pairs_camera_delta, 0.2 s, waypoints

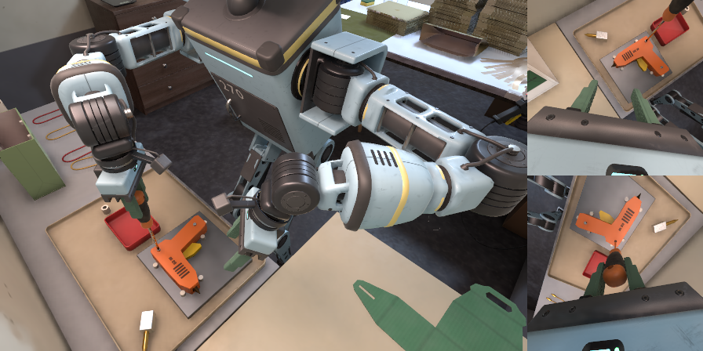R -255 60 622, -1 71 71, 0 71 -71, 33. L -59 139 576, -50 61 61, -1 -71 70, 60. Base. Camera 712, 1 -70 -71

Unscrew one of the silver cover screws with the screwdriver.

R: position x=-1 y=+1 z=+1 rotation rx=+0.2 ry=-12.1 rz=-12.3 grip=-32 | L: position x=+0 y=+0 z=+0 | base forward=+0 left=+0 turn_left=+0.0
